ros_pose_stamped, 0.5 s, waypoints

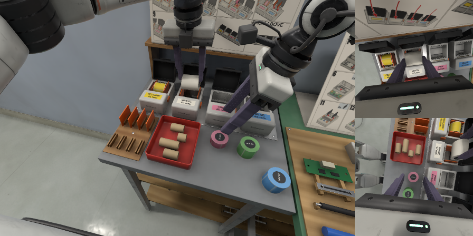R 447 -53 109, 1 31 -95, 100 -5 0, 66. L 607 71 114, 10 -8 -99, -5 -100 7, 56. Base. Head 12 49. Camera 147 17 427, 65 14 -75, 21 -98 0
right_pose: {position: {x: 0.4474, y: -0.0527, z: 0.1093}, orientation: {x: -0.717, y: -0.679, z: -0.113, w: 0.110}}
right_gripper: {position: 0.0657}
left_pose: {position: {x: 0.6075, y: 0.0710, z: 0.1135}, orientation: {x: 0.998, y: -0.026, z: 0.049, w: 0.038}}
left_gripper: {position: 0.0560}
base: {forward: 0.0000, left: 0.0000, turn_left: 0.000}
head: {pan: 0.213, tilt: 0.848}

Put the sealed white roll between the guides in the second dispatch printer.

right_pose: {position: {x: 0.4471, y: -0.0481, z: 0.0783}, orientation: {x: -0.726, y: -0.688, z: -0.002, w: -0.001}}
left_pose: {position: {x: 0.6075, y: 0.0706, z: 0.1130}, orientation: {x: 0.998, y: -0.026, z: 0.052, w: 0.037}}
left_gripper: {position: 0.0451}
